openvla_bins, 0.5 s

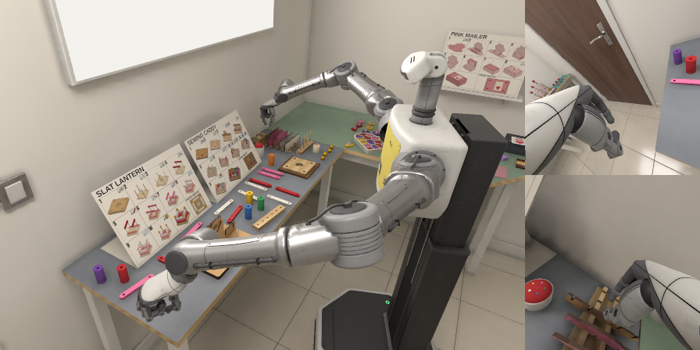R 30 -291 1967, 3 87 49, -86 -23 46, 4, tips 16 36 134, 17 66 135, 7 47 80, -11 44 72. L -248 338 866, -2 85 53, 96 -13 25, 6, tips 17 -34 123, 18 -67 124, 7 -47 80, -11 -43 71. Base. Camera 1720, 2 -85 -52

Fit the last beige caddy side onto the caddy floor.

135 140 161 127 129 127 11 128 128 128 128 128 128 128 128 128 128 128 128 128 128 128 128 128 128 15 128 128 128 128 128 128 128 128 128 128 128 128 128 128 128
